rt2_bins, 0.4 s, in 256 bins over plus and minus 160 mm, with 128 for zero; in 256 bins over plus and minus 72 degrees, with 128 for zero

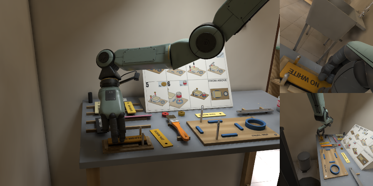R 236 483 43, -1 -4 -100, -99 10 1, 16, tips 18 37 149, 31 68 150, 8 75 149, -14 51 68. Base. Camera -542 558 472, 93 -17 -33, -18 -98 1

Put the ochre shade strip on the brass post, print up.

0 128 128 123 128 128 128 253 128 128 128 128 128 128 128 128 128 128 129 127 128 128 128
